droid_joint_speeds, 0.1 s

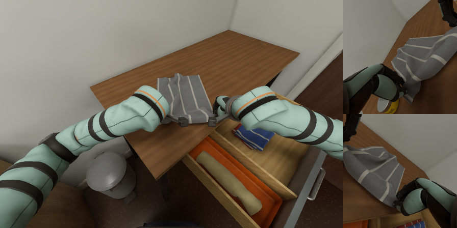R joints 64 58 -40 133 81 -121 114, 504 -157 168, 11 0 -99, 99 -1 11, 0, tips 14 36 102, 18 48 104, 4 47 104. L joints 69 28 -43 122 84 -149 129, 505 36 168, 11 0 -99, -99 0 -11, 0, tips 14 -34 103, 18 -46 105, 4 -46 105. Torso joints 147. Base. Head 0 36. Camera 214 -1 530, 64 0 -77, 0 -100 0

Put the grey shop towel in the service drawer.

[0.22, 0.04, -0.02, -0.31, 0.74, -0.04, -0.09, 1.00, 0.000, 0.000, 0.000, 0.000, 0.000, 0.000, 0.000, 0.000, 0.000, 0.38, 0.26, -0.16, -0.28, 0.72, 0.31, 0.09, 1.00, 0.000, 0.000, 0.000, 0.000, 0.000, 0.000, 0.000, 0.000, 0.000, 0.002, 0.000, 0.000, 0.00, 0.00, 0.00]
